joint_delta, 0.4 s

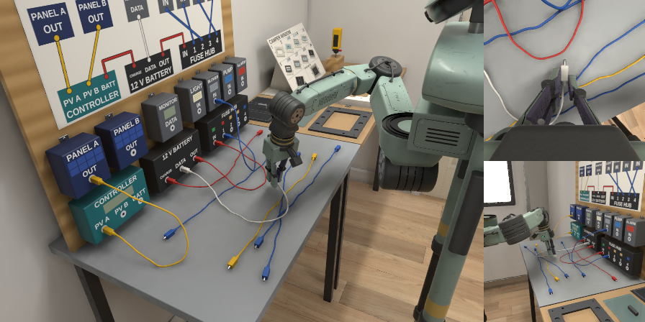R joints 73 104 -75 141 97 -91 101, 570 -28 49, 21 -14 -97, -52 -85 1, 12. Torso joints 590. Base. Camera 174 795 648, 45 -73 -51, -87 -49 -6

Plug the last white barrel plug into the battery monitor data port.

R358527543382544480372488 B500500500
